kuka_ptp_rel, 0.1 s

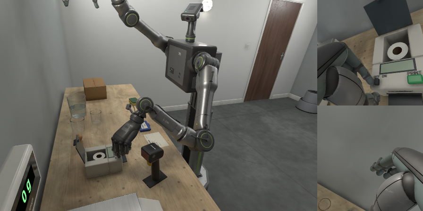R joints 119 5 38 13 -116 28, 708 58 705, 0 0 -100, 100 0 0, 114, tips 18 -13 147, 25 124 148, 5 125 149, -15 125 145, -33 123 122. L joints 18 39 117 20 -101 41, 603 466 98, 0 0 -100, -89 -46 0, 7, tips 18 -38 148, 18 -74 149, 7 -52 88, -12 -48 79, -25 -47 71. Torso joints 822. Camera 715 1133 664, -34 -84 -43, -93 35 6

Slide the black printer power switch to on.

L: PTP_REL {A1 0.16, A2 -0.62, A3 0.25, A4 -0.56, A5 -0.49, A6 -0.19}
L: GRIP(6.7)
